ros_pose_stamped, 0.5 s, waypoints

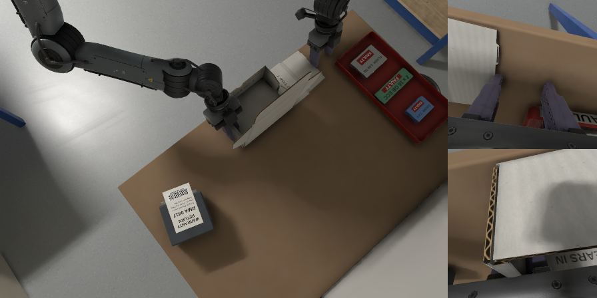R 538 -100 22, 52 0 -86, -2 100 -1, 13. L 515 288 15, 26 1 -97, -2 100 0, 55. Base. Camera 730 -296 939, -18 15 -97, 63 78 0
right_pose: {position: {x: 0.5379, y: -0.0998, z: 0.0224}, orientation: {x: -0.009, y: 0.963, z: -0.003, w: 0.268}}
right_gripper: {position: 0.0132}
left_pose: {position: {x: 0.5146, y: 0.2875, z: 0.0154}, orientation: {x: -0.011, y: 0.992, z: 0.002, w: 0.129}}
left_gripper: {position: 0.0554}
base: {forward: 0.0000, left: 0.0000, turn_left: 0.000}

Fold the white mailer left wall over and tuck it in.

right_pose: {position: {x: 0.5386, y: -0.1003, z: 0.0162}, orientation: {x: -0.009, y: 0.959, z: -0.005, w: 0.282}}
right_gripper: {position: 0.0076}
left_pose: {position: {x: 0.5161, y: 0.2735, z: 0.0404}, orientation: {x: -0.038, y: 0.974, z: -0.163, w: 0.153}}
left_gripper: {position: 0.0560}
base: {forward: -0.0001, left: -0.0005, turn_left: 0.000}
